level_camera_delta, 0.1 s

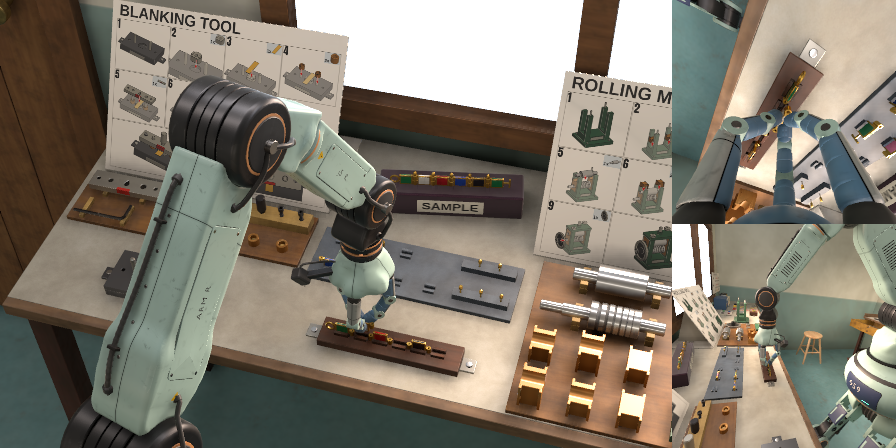R -26 1324 1049, -2 100 -5, 30 6 95, 0, tips 0 -10 146, 5 4 146, -6 4 145. Camera 2171, -4 73 69, 100 5 0

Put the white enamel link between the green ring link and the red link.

R499501501500500500507t500517490i482488487m517489488
